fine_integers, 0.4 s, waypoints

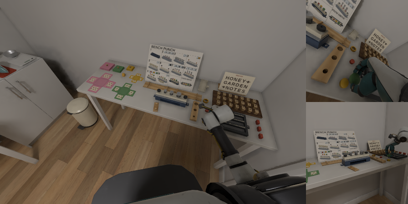R 422 -455 852, 3 -1 -100, 78 -62 3, 30, tips 15 23 124, 24 67 125, 6 68 125, -10 42 56, -22 42 51. Base. Camera 67 -19 1517, 63 -10 -77, -17 -99 0
42230,-45485,85242,28081,13521,268,2990,1485,2256,12419,2381,6703,12546,569,6789,12488,-1034,4152,5637,-2172,4154,5147,0,0,0

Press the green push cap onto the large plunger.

50056,-39488,89031,28172,13296,225,1568,1680,4325,11880,2287,5615,12302,555,5904,12167,-1021,4337,5549,-2088,4055,5205,-38,-31,-4
